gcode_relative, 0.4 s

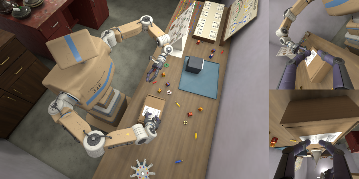R 508 -64 896, -3 66 -75, -100 5 9, 22, tips 0 -18 145, 0 21 147. L 397 127 1004, -19 -92 -33, -62 37 -69, 16, tips 0 17 146, 0 -16 147. Base. Camera 503 -317 1785, -19 39 -90, 92 39 -3

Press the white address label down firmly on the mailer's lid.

T1 G91 G1 X-4.5 Y-7.7 Z26.6 A0.0 B0.0 C0.0 S65.6
T1 M100 (thumb) 0.0 -18.6 -2.3
T1 M100 (index) 0.0 8.0 0.0
T2 G91 G1 X1.2 Y0.2 Z-0.6 A0.0 B0.0 C0.0 S16.8
